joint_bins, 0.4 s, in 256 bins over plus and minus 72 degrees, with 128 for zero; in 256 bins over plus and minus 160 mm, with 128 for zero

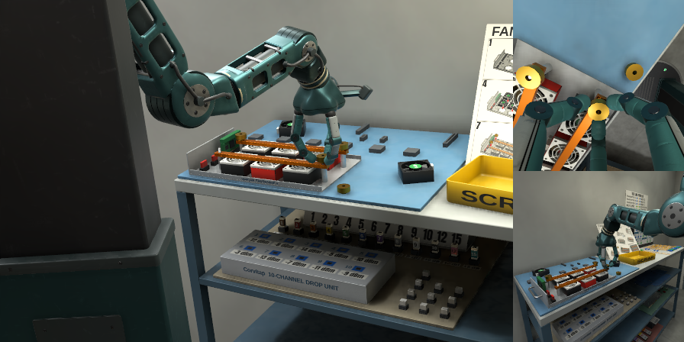R joints 44 18 85 10 -65 164, 431 -313 951, -1 0 -100, -88 48 1, 24, tips 0 -20 153, 17 10 153, -18 11 152. Torso joints 833. Base. Camera -955 -338 1444, 93 11 -35, 8 -99 -11

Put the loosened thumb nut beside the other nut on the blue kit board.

132 130 124 147 121 98 12 128 132 126 121 125 126 133 125 126 128 128 128 128
